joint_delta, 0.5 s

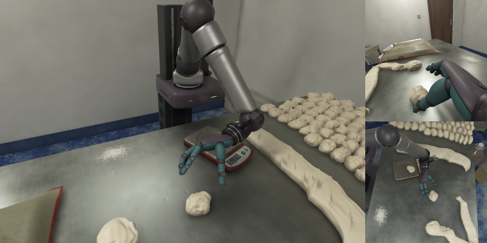R joints 22 53 29 101 79 -86 18, 572 -203 862, 57 -53 -63, -50 -83 25, 96, tips 15 -8 124, 21 103 125, 4 104 126, -13 103 122, -28 102 104. Torso joints 608. Camera 952 -444 1286, -79 37 -50, 42 91 1

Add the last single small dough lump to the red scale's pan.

R501596473413452522503496t500504501i500500501m500500500r500498500l500499500
